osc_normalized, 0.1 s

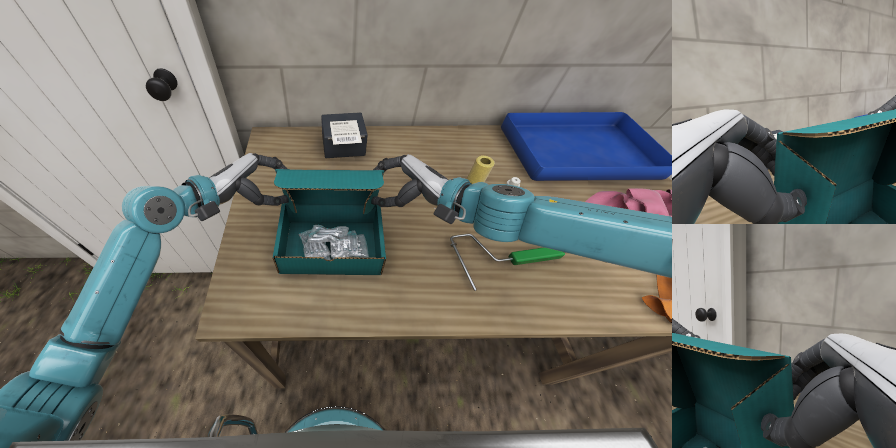R 523 -85 148, 16 73 -66, 93 10 34, 25, tips 15 29 123, 21 67 124, 4 71 124. L 528 91 149, 12 -74 -67, -93 16 -34, 25, tips 15 -30 122, 21 -68 124, 4 -71 124. Base. Head -1 53. Camera 135 -1 558, 60 -1 -80, -2 -100 0

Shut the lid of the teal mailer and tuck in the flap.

[-0.052, 0.002, -0.031, 0.011, -0.056, 0.002, 0.59, -0.001, -0.017, 0.002, 0.001, 0.016, 0.003, 0.000, 0.012, 0.000, -0.053, 0.003, -0.034, -0.015, -0.065, -0.001, 0.58, -0.006, 0.012, 0.002, 0.000, -0.015, 0.005, 0.000, 0.000, 0.000, 0.000, 0.000, 0.000, 0.000, 0.000]
